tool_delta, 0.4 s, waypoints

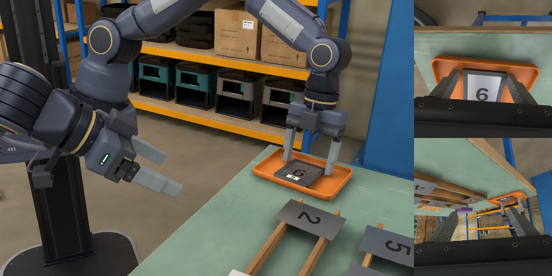R -62 307 527, 76 60 25, -31 0 95, 88. L 213 419 761, -12 98 -15, 80 0 -60, 84. Camera 437, 0 43 90, 100 0 0

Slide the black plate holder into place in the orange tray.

R500500500 L482500403500500500500
